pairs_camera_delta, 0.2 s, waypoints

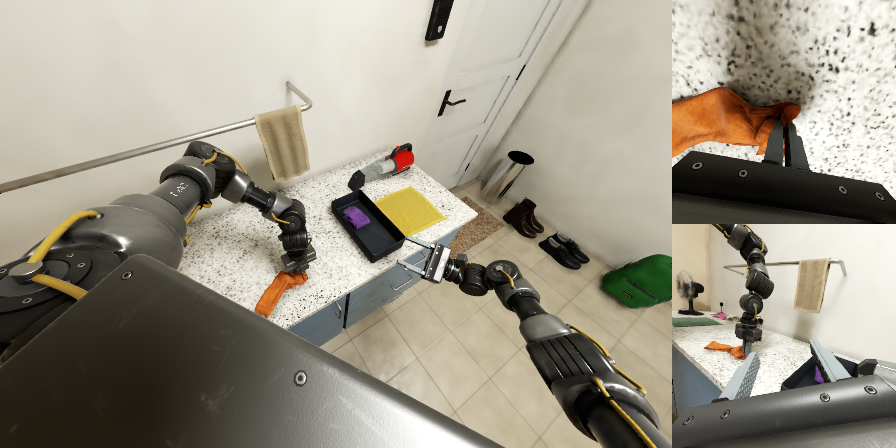R 216 83 697, -90 -39 19, 42 -88 21, 70. L -129 175 835, -3 63 78, 86 -38 35, 5. Base. Head 25 52. Camera 1039, 0 -62 -79

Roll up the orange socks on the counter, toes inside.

R: position x=-1 y=+0 z=+0 | L: position x=+0 y=-7 z=-8 rotation rx=+2.4 ry=+3.0 rz=-2.3 grip=-2 | base forward=+0 left=+0 turn_left=+0.0 | head pan=-0.1 tilt=+0.0
